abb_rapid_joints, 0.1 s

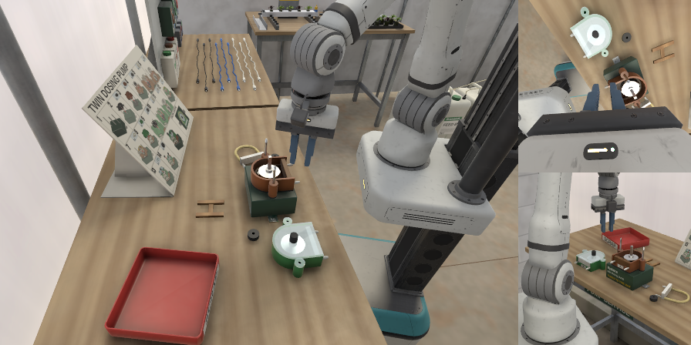R joints -43 8 116 0 56 -42, 370 288 194, 0 0 -100, 100 -8 0, 20. Torso joints 484. Base. Camera 388 801 575, 10 -76 -64, -99 -16 3
MoveAbsJ [-42.9,8.5,115.9,-0.2,55.6,-42.3], vmax, fine, tool0;
g_MoveTo 19.5;
Set_torso [484.4];
Set_base [0.0,0.0,0.0];

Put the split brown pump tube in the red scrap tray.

MoveAbsJ [-37.2,7.2,118.8,-0.6,54.3,-66.8], vmax, fine, tool0;
g_MoveTo 19.2;
Set_base [0.1,0.0,0.0];
